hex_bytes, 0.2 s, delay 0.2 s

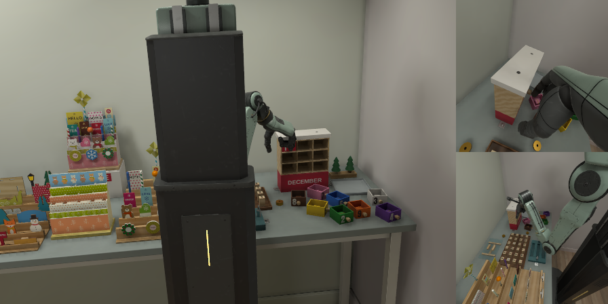R 178 576 1666, -3 95 30, 100 1 9, 43, tips 20 13 149, 19 99 150, 8 53 89, -13 49 80. Base. Camera 781, -2 33 94, 100 5 0

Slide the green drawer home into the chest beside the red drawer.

7638137D88057FF7F3930800800800800800800800800800800800800800800800
